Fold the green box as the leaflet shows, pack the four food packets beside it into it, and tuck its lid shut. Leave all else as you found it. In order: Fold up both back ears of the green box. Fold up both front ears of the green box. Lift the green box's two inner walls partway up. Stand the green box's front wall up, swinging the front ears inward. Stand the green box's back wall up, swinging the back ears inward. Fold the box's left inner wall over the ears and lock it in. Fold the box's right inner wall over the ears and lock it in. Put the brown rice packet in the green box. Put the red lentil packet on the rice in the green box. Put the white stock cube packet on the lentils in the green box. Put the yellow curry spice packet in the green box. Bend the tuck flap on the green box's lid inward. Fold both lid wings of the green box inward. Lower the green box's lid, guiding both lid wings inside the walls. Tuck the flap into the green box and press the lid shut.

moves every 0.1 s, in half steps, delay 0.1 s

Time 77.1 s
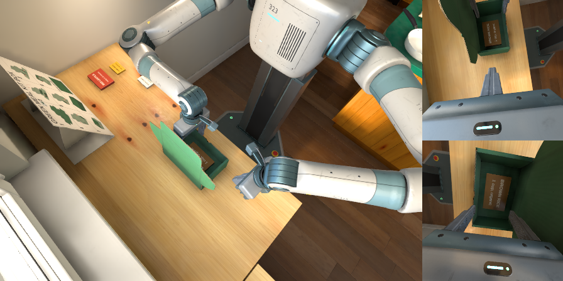C562 R497721363500600500429499429100e449664429 L538699314476594525571500570000e633606285

R397492609
R393498605
R391502603
R387504599
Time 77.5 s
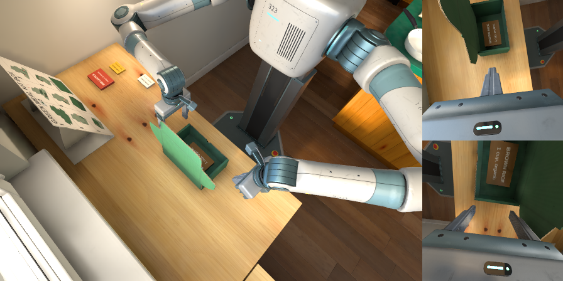C562 R480720380500600500430500429100e439660451 L538699314476594525571500570000e633606285

R385506599
R385506597
R385506597500498500500
R385506595
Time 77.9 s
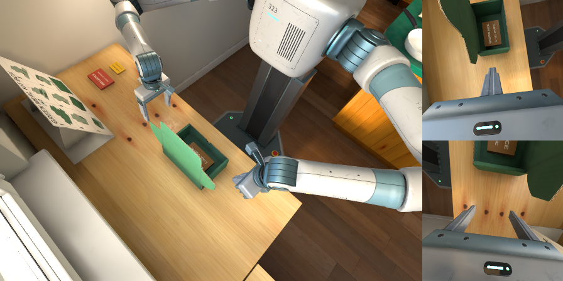C562 R462721396500600500430500429100e435656474 L538699315476594524571500570000e633606285

R383506595
R385508597
R385506595
R385506595
